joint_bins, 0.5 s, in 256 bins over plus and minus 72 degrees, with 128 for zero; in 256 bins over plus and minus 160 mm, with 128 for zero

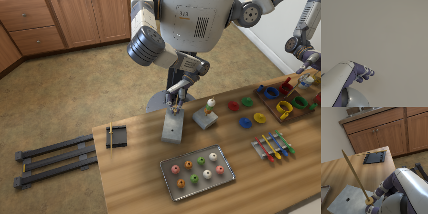R joints 98 -7 -125 121 -116 114 52, 431 -40 63, 79 9 -61, 11 -99 1, 0, tips 15 37 124, 16 57 126, 7 44 70, -10 41 62, -21 39 57. L joints 28 132 -80 140 105 68 55, 372 442 295, 87 -48 -6, -46 -78 -42, 96, tips 15 12 123, 21 -106 124, 4 -106 125, -13 -107 122, -28 -104 102. Torso joints 621. Base. Camera 921 -95 755, -59 -1 -81, -9 99 5

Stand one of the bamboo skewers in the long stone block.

121 136 137 126 126 130 112 1 128 127 128 128 129 128 128 128 128 128 128 128 128 128 128 128 128 128 128 128 128 128 255 128 128 128 128 128 128 128 128 128 128 128 128 128 128 128 127 128 128 128
